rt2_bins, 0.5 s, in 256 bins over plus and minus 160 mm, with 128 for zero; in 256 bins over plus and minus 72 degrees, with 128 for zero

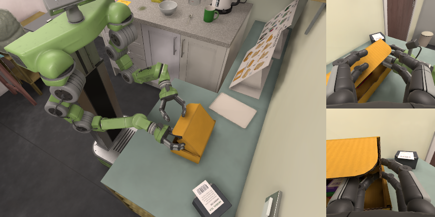R 572 -99 116, 100 -3 -5, -4 -100 -3, 0, tips 18 -6 145, 18 5 146, -18 5 146, -18 -7 145. L 489 -14 189, 67 -66 -33, -73 -67 -14, 59, tips 19 38 146, 18 -37 146, -18 -38 147, -18 38 146. Base. Camera 715 -492 976, -31 50 -81, 88 48 -4

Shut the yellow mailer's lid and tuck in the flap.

0 126 128 128 128 128 128 251 128 105 141 128 159 148 128 161 150 128 99 146 127 128 128 128 128 128 134 128 128 128 128 128 128 128 128 128 128 128 128 128 128 128
